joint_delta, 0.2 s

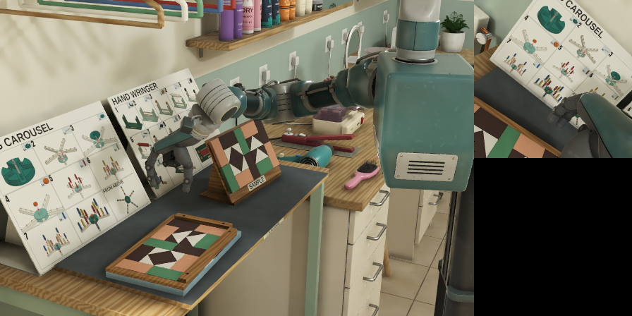R joints 62 39 -65 118 35 -101 80, 534 -99 1051, 2 0 -100, 95 -30 2, 60, tips 15 9 124, 24 84 125, 6 84 125, -10 40 66, -21 39 60. Torso joints 787. Base. Camera 245 1249 1609, 10 -93 -34, -99 -11 1

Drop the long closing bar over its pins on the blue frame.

R500504502492498510493500t500500500i500500500m500500500r500500500l500500500 B500500500
